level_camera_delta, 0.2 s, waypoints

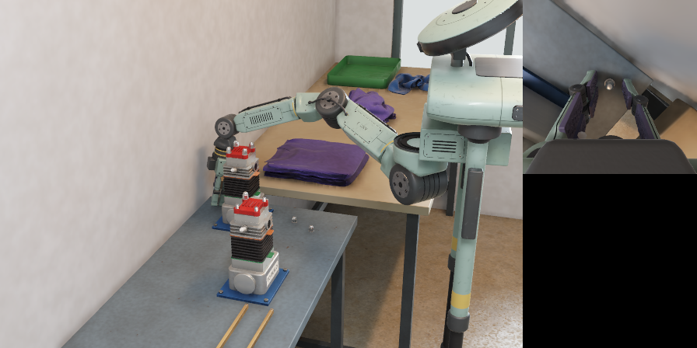R -172 968 2019, -20 98 -6, -27 1 96, 36. Base. Camera 992, -1 40 92, 100 3 0

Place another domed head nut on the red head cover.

R500500500500500500464 B500500500
